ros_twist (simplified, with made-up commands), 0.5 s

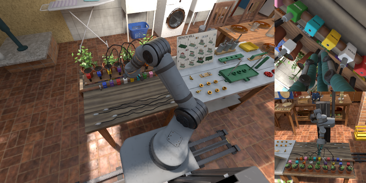R 676 -7 107, 62 -12 -77, -76 14 -63, 10. Base. Head -17 54. Camera 10 147 789, 56 -17 -81, -29 -96 0

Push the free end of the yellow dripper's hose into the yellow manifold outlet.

twist: {linear: {x: 0.000, y: 0.001, z: -0.031}, angular: {x: 0.00, y: 0.00, z: 0.00}}
gripper: {position: 0.000}
cmd_vel: {linear: {x: 0.000, y: 0.000}, angular: {z: 0.000}}
head: {pan: 0.00, tilt: 0.00}
